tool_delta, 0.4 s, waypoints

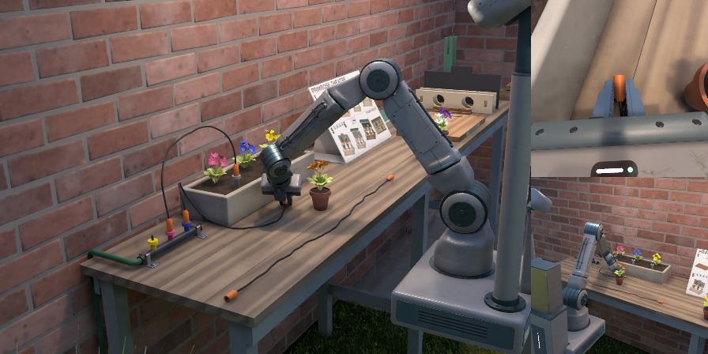R 36 665 1780, 13 76 63, 98 0 -20, 15. Base. Camera 681, -1 31 95, 100 4 0

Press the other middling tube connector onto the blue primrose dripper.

R516500481501496511485 B500500500
